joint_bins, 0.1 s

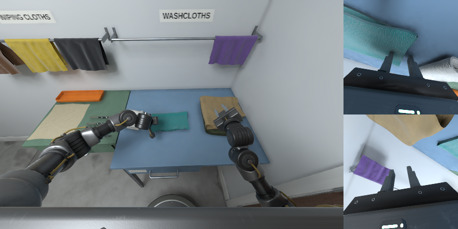R joints 4 21 -24 128 24 -56 -35, 560 -251 1005, 95 3 -30, -23 73 -65, 33. L joints 46 23 -65 88 -43 -60 114, 616 130 819, 59 -6 -81, -8 99 -13, 38. Torso joints 796. Base. Head 0 50. Camera 126 0 1487, 64 0 -77, 0 -100 0

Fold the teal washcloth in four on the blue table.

128 128 128 128 128 128 128 77 128 128 128 129 129 129 128 74 128 128 128 128 128 128
